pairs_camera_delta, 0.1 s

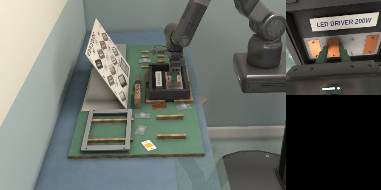R 137 -60 1901, 2 87 49, 1 -49 87, 33. Base. Camera 932, -3 -87 -49

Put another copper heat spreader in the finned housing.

position x=+0 y=+6 z=+4 grip=-5 | base forward=+0 left=+0 turn_left=+0.0
